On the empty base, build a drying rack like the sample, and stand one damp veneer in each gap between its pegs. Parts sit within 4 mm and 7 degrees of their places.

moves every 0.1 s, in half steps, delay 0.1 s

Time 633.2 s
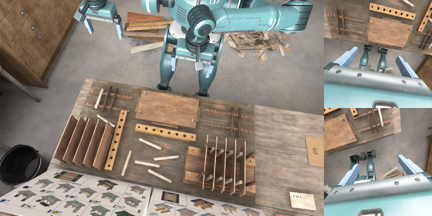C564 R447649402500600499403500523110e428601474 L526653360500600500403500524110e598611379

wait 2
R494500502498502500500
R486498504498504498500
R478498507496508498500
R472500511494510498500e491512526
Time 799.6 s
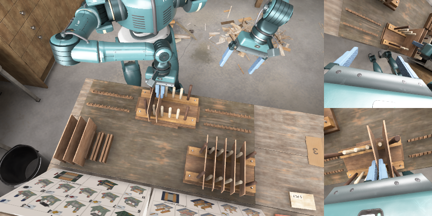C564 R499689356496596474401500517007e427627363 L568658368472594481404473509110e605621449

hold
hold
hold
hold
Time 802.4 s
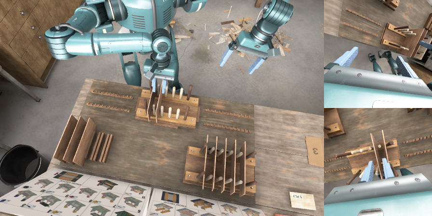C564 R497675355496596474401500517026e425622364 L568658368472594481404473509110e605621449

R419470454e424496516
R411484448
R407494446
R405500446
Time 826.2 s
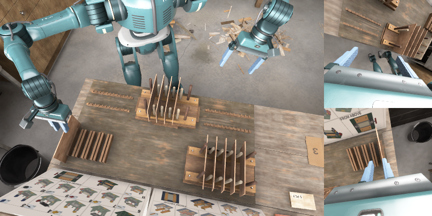C564 R407684316496597475402501518026e368643391 L568658367472594481404473509110e605621449

R488522496
hold
hold
R500500500
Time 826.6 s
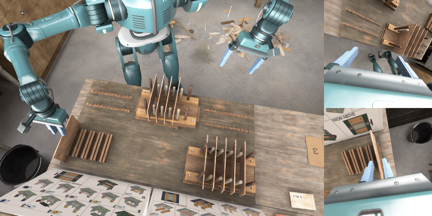C564 R404688315496597475402500518026e367644392 L568658368472594481404473509110e605621449

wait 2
R502518500e500494502
R504536500
R504540500
R502536502500500502500
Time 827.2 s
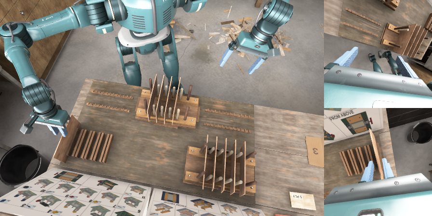C564 R405691315496597475402500518026e367644392 L568658368472594481404473509110e605621449

R500526500
R500516500500500500474
R500508500
R500504500
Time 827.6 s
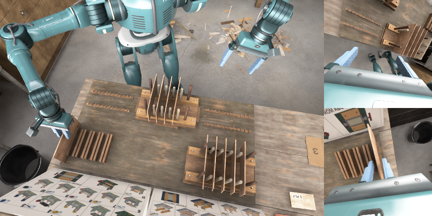C564 R405697315495597475402500518023e367645392 L568658368472594481404473509110e605621449

hold
hold
hold
R500500500
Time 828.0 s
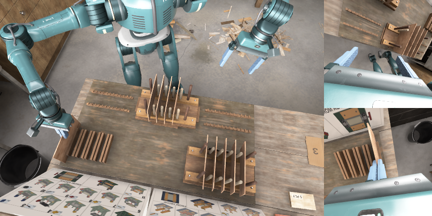C564 R405698315495597475402500518002e367645392 L568658368472594481404473509110e605621449

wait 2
R500478500
R500454500
R504430500
R510420502
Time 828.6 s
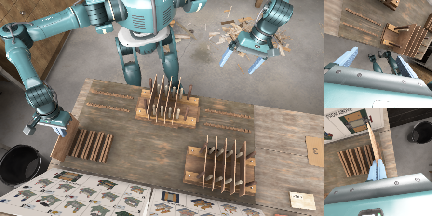C564 R405692315495597475402500518002e367644392 L568658368472594481404473509110e605621449

R532416507
R556418515
R576428522
R587438526e533458473
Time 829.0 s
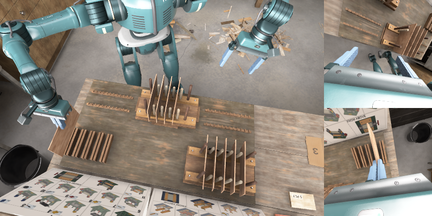C564 R413674317495597474402500518002e369640389 L568658367472594481404473509110e605621449

R593448526
R595454528
R599460528
R599462528
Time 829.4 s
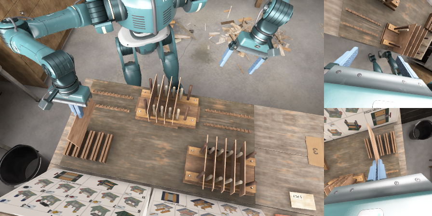C564 R433663324495597474402499518002e377631383 L568658367472594481404473509110e605621449

R599466528
R599468530e561458473
R601472530e567458476
R601474528500500498500e571462476
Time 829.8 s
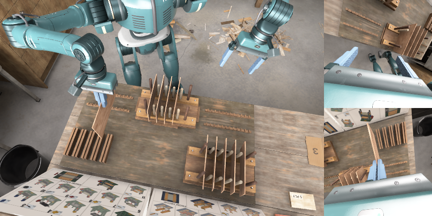C564 R454656330495597474402499518002e389623377 L568658367472594481404473509110e605621449

R603476530e575466478
R603478530e580468482
R603480530e584470486
R603482530e588472490
